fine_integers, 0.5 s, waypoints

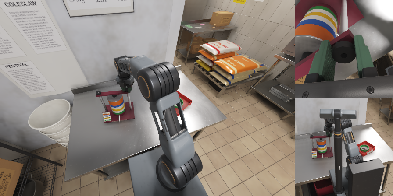R 553 107 249, 0 0 -100, -60 -80 0, 31. Base. Head -18 48. Camera 15 142 747, 63 -21 -75, -31 -95 0
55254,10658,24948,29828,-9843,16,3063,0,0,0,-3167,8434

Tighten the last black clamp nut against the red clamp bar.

55246,10667,24832,20253,-24033,5,0,4,0,-2,-3164,8434
